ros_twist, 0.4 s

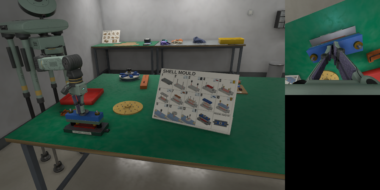R 846 -293 130, 0 0 -100, -100 -5 0, 5. Base. Camera 1608 -820 552, -53 75 -38, 83 56 -5

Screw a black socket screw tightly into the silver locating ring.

twist: {linear: {x: -0.001, y: -0.003, z: -0.002}, angular: {x: -0.01, y: -0.01, z: -2.22}}
gripper: {position: 0.007}
cmd_vel: {linear: {x: 0.000, y: 0.000}, angular: {z: 0.000}}
